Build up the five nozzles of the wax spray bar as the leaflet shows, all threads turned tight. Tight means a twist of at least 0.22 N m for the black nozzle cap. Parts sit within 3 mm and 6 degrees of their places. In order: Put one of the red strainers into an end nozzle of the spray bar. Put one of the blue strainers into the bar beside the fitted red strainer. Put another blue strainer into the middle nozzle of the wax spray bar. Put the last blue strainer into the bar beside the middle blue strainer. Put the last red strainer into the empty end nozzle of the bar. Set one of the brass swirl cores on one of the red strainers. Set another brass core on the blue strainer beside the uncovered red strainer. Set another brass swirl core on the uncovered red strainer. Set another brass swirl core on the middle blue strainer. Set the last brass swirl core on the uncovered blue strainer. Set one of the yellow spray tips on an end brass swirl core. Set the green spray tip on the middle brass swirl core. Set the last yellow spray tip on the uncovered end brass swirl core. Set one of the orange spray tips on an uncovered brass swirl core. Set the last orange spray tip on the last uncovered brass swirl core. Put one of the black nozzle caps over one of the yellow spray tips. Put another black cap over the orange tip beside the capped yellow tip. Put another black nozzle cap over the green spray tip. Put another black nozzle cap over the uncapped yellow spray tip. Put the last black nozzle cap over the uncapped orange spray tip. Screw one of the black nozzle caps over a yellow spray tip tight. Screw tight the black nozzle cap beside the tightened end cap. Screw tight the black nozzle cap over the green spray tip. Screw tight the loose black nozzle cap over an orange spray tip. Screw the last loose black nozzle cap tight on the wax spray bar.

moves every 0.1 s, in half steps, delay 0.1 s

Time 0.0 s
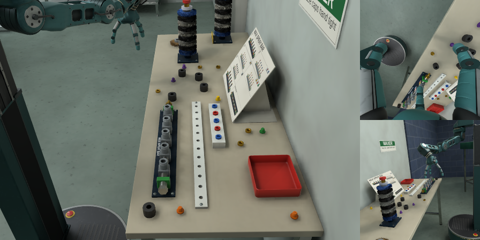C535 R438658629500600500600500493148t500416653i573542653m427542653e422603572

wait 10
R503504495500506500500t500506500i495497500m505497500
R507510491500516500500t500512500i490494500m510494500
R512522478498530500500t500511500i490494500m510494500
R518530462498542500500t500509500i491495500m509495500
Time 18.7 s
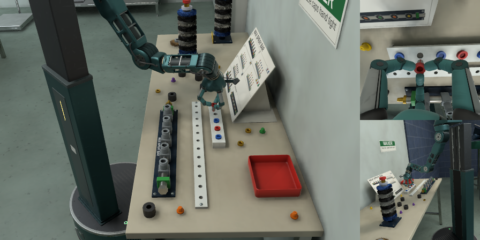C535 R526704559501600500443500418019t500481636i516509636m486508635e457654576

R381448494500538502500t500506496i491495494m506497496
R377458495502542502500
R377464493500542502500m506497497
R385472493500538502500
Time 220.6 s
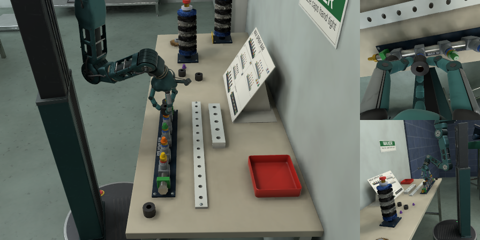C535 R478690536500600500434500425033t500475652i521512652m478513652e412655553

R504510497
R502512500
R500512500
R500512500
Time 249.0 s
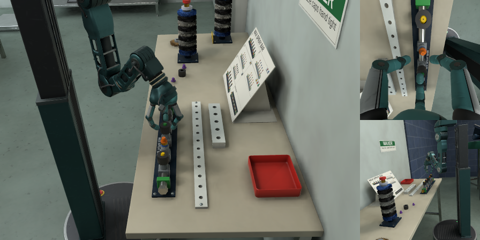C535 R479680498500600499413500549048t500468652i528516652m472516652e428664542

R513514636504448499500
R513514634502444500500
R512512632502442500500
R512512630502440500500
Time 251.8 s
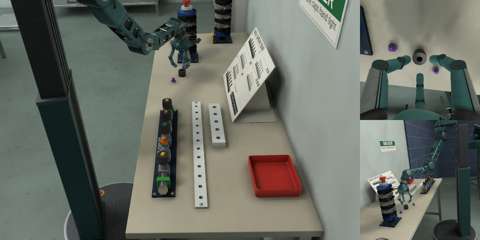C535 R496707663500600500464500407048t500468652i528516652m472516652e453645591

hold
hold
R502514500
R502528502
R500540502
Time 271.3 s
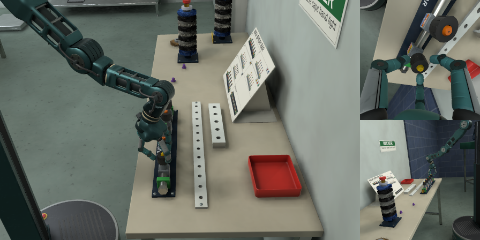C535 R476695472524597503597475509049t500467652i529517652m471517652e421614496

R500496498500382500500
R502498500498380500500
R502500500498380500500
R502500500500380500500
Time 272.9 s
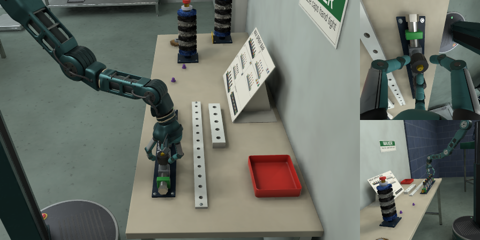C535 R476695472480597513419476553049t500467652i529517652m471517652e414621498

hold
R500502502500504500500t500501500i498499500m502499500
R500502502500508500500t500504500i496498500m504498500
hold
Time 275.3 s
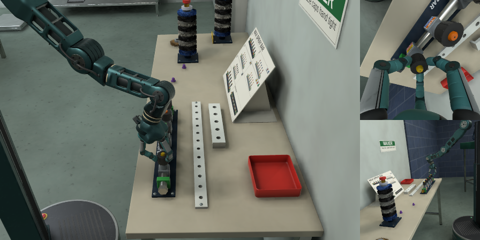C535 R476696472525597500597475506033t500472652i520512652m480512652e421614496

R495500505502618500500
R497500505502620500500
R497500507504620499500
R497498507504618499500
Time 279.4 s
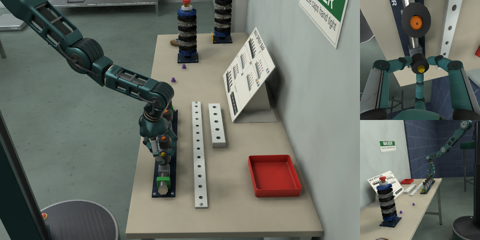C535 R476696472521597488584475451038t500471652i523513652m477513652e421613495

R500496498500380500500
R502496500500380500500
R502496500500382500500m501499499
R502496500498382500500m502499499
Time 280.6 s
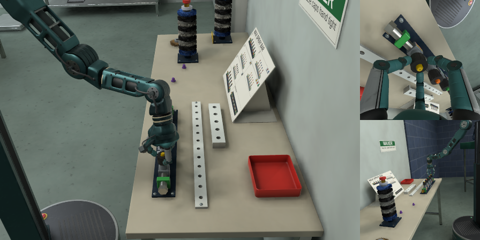C535 R476696472489597522459475588038t500470652i523513652m478513652e415620499

R500502502500422500500
R500502500500456500500t500502499m499500500
R500500500500482500500
hold
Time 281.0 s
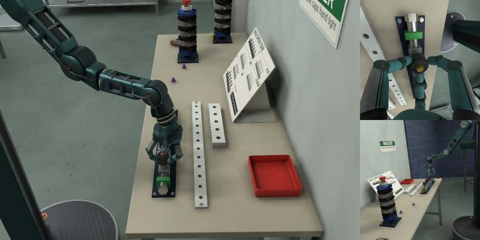C535 R476696472480597513419476553038t500471652i523513652m478513652e414621498

hold
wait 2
R498500500500504500500t500498501i496498500m503498501
R496500501500508500500
Rt500498501i496498500
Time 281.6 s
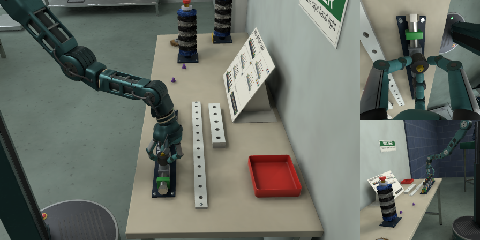C535 R476696472479597513418476552038t500471652i523513652m478513652e414621498

Rt500502500i497498499m502499499
Rt500508498i492495496m508495496
R500502500500504500500t500513496i487492493m513492493
R500500500500524500500t500512495i487492493m514492493
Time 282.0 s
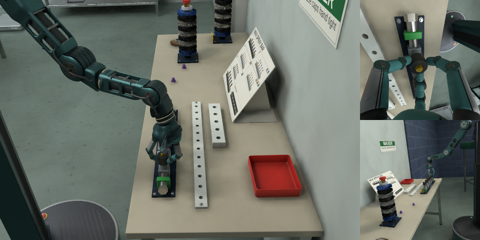C535 R476696472480597514420476555034t500470652i520512652m479512652e413621498

R500500500500548500500t500511496
R498500498500578500500
R496500499500600500500i488492494
R496500499500614502500i488492494m513491493
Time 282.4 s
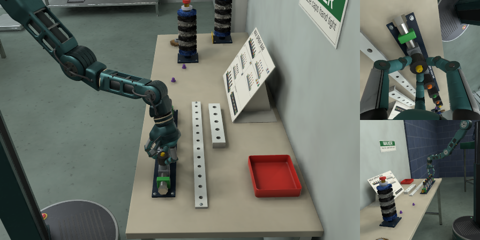C535 R476696472487597521448476582033t500471652i520511652m480512652e414621499

R496500499500618502500
R494500499500618502500i488492494m513491493
R494500499500618500500i488492494m513491493
R494500501500618502500i488492494m513491493
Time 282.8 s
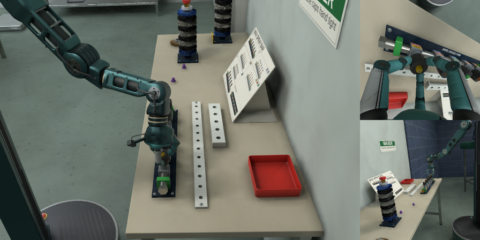C535 R476697472507597524525475594033t500471652i520511652m479512652e417619498

R494500501500618502500i488492494m513491493
R492500501502620502500i488492494m513490493
R492498503502620500500i488492494m513490493
R492500503502618502500i488492494m513490493
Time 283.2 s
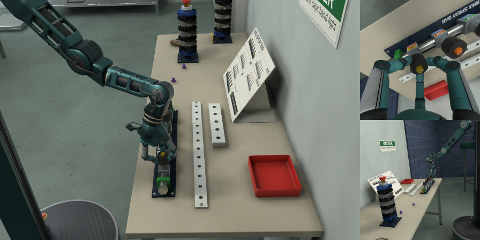C535 R476697472522597511586475544033t500472652i520511652m479512652e420616497

R492500503502618502500i488492494m513490493
R493498505502618500500i488492494m513490493
R495500505502618500500i488492494m513490493
R495500505504620499500i487492494m513490493
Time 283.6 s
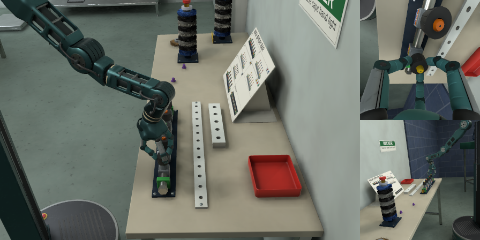C535 R476697472523597490591475467033t500472652i520512652m479512652e421613495

R495500505504620499500i487491494m513490493
R497500507502618500500i487491494m512490493
R497500507502618500500i487491493m512490493
R499500506502620498500i487491493m512490493
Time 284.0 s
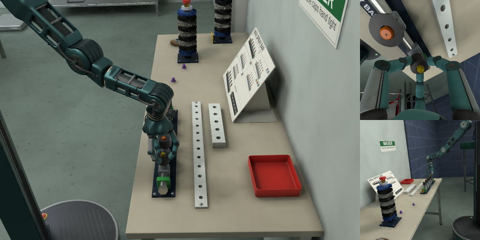C535 R476697471508597477537475410033t500472652i520512652m480512652e421614494

R499500504502620498500i487491493m512490493
R499500504502618498500i487491494m512491494
R501500504500620498500i487491494m512491494
R501500504500620498500i487491494m511491494
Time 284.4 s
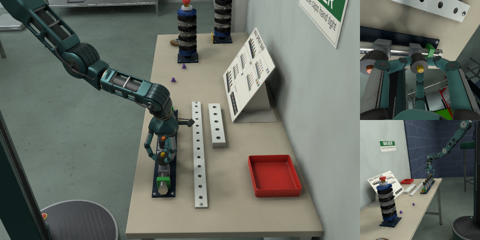C535 R476697471489597478458475413033t500472652i520512652m480511652e417617495

R500500502500620498500i487491494m511491494
R500500502500618498500t500511496i487491494m511491494
R500500502500616498500t500511496i488491494m511491494
R500500502500600498500i488491494m511490494
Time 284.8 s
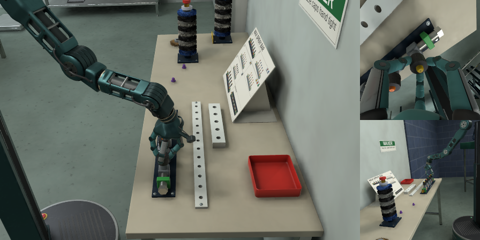C535 R475697472476597493407475473033t500471652i520512652m480511652e415620496

R500500502500578498500i488491494m511490494
R500500502498544498500i488491494m511490494
Ri488491494m511490494
Ri489491494m511490494
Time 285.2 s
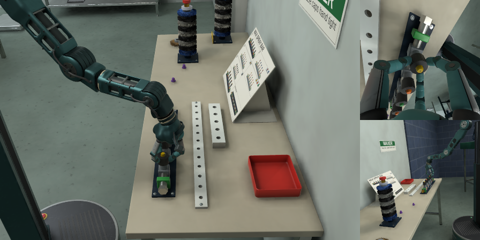C535 R475697472476597504405476517033t500471652i520512652m480512652e413621498

R500498502500500500500i489491494m511490494
Ri489491494m511490494
Ri489491494m511490494
Rt500509497i491493496m508492496
R500498502500504498500t500503499i497498499m503497499
R500500502500506500500t500499500i501500500m499500500
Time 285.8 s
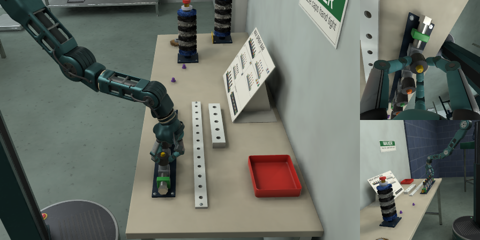C535 R475697472476597504405475518034t500471652i520512652m480512652e413621498

R500500502500504500500t500499500i501501500
R500500502500498500500t500498500i501501500m498501500
R500500502500478500500t500498500i502501500
R502498502502452500500
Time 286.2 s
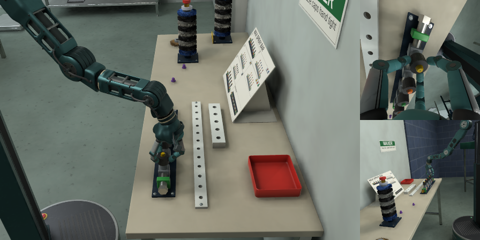C535 R475697472476597504405475519038t500468652i522513652m478513652e413621498

R502496502502420500500
R500494502500398500500
R498494502500384498500t500502500
R498494502500380498500t500503500
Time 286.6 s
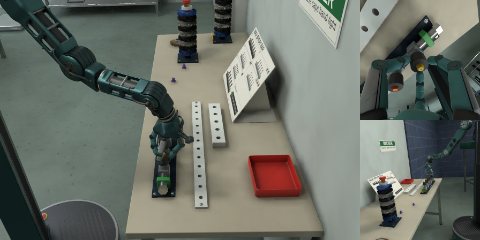C535 R475696472477597490411475463041t500467652i524514653m477513652e414621497

R500496500500380500500i499499499
R500498500500382500500
R500500500502380500500i498499499
R498502502502380502500i498499499
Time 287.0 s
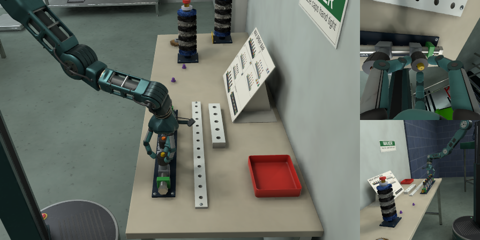C535 R475696472493597476468475408039t500470652i524514652m477513652e416619496

R498502502500382502500
R496504501500382500500i497498499
R496504501500382500500
R498504498500380500500
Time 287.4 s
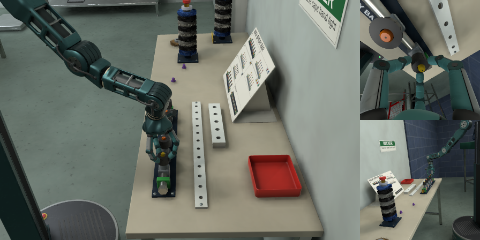C535 R475696472512597479547475416039t500470652i524514652m477513652e419615495

R498502500500380500500
R498500498500380500500
R498498498500382500500i497498499
R500496500498380500500m500500499
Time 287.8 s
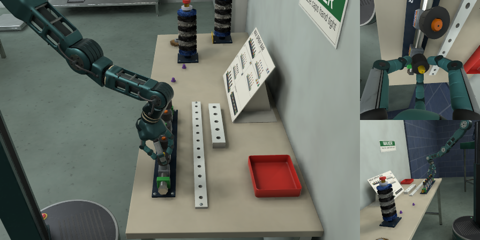C535 R475697472524597495595475479039t500470652i523514652m477514652e421614495

R502496500498380500500
R502496500500380500500m501499499
R502496498500380500500
R500496500498380500500
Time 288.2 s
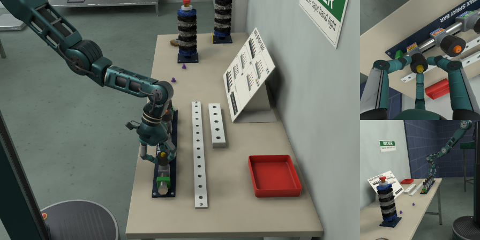C535 R476696472520597515578475557039t500470652i522513652m476514652e420615497

R502498500498380500500m502499499
R502500500500382500500i501500500
R502502500500382500500
R502504502500382500500i502501501
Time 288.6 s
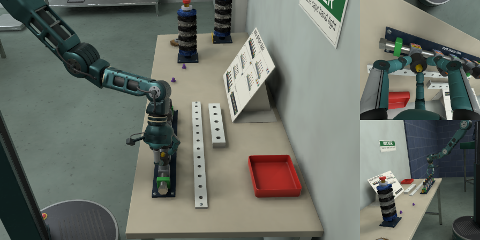C535 R476696472502597525509475596038t500470652i522512651m477514651e417619498

R502504502500380498500m502499500
R502506502500382498500m501499500
R500504502500400498500m500500501
R500502502500424500500t500501499
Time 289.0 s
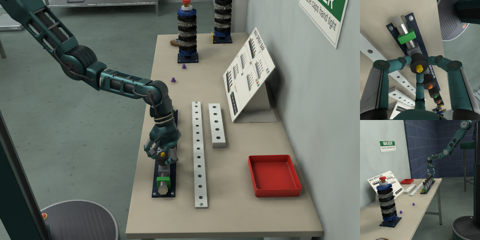C535 R476697472484597518435476572038t500470652i523513652m478513651e414621499

R500500500500456500500
R500500500500482500500t500502499
hold
hold
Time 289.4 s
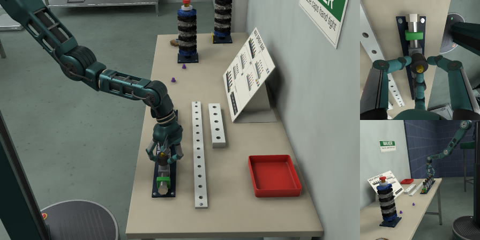C535 R476697472479597513418476552039t500470651i523513652m477513652e414621498

R498500500500504500500t500498501i498499500m502499500
R498500500500508500500i496498500m504498500
hold
Ri496498500m499501500
Rt500504499i495497498m505497498
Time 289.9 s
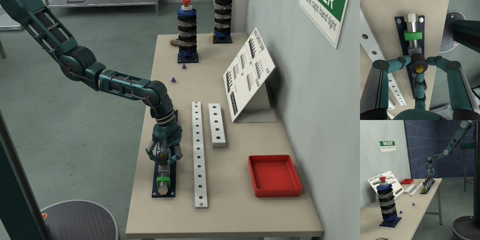C535 R476697472480597514420476555037t500468652i521512653m478512653e414621498

R500500500500504500500t500509497i490494495m511494495
R500500500500524500500
R500500500500548500500
R498500500500578500500
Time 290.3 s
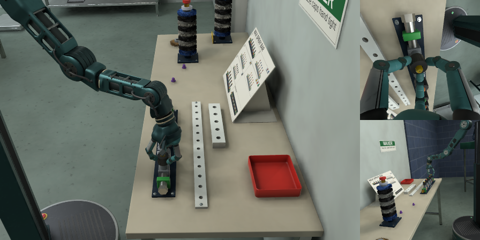C535 R475697472481597516426476563034t500470652i520511652m479512652e414621499

R498500498500600500500
R498500498500614500500
R496500499500618502500
R496500499500618502500
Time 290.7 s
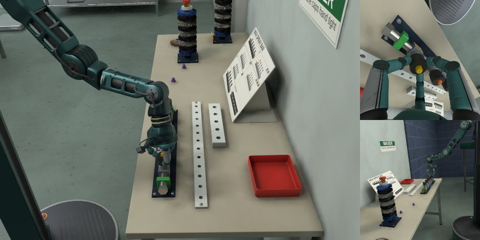C535 R476697472497597524485476596034t500470652i519511652m479512652e415620499

R494500499500618502500i491495496m511494495
R494500499500620500500t500509497i489494495m513493494
R494500501500618502500t500510497i488493494m515492493
R492500501500618502500i487493494m515491493
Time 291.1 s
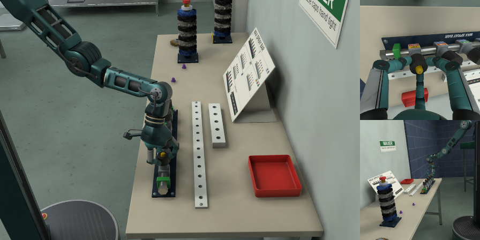C535 R476697472516597519561475576034t500471651i519511652m479512652e418617498

R492500501502618502500
R492500503502618502500
R492498503502620502500
R492500503502620500500
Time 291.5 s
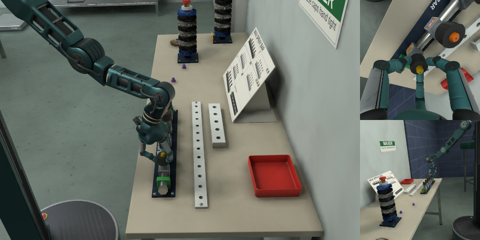C535 R476697472524597501597476507034t500471651i520511652m479512652e421614496

R493500505502620500500
R493500505502618500500i486493493m516492493
R495500505504618499500
R495500505504618499500i485493493m516492493
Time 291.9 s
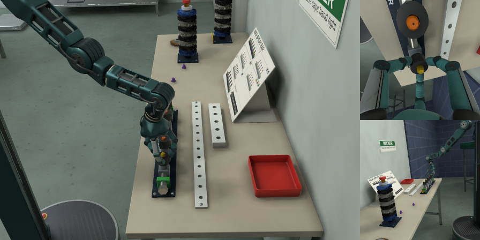C535 R476697472517597482570475433034t500472651i520512652m479512652e422613495

R497500507502620500500i485493493m515493493
R497500507502620500500i485493493m515493493
R497500507502620498500i485493493m515493493
R499500504502620498500i485493493m515493493
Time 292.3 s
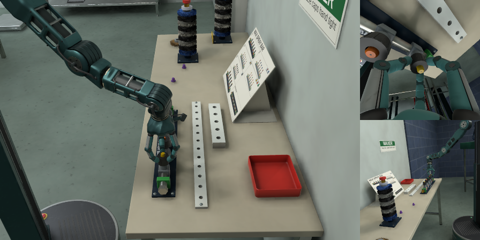C535 R476697471498597475497475403034t500471652i520512652m480512652e419615494

R499500504500620498500i485493493m515493493
R499500504500618498500i485493493m515494493
R501500504500618498500i485493493m515494493
R500500502500618498500i485493493m515494493
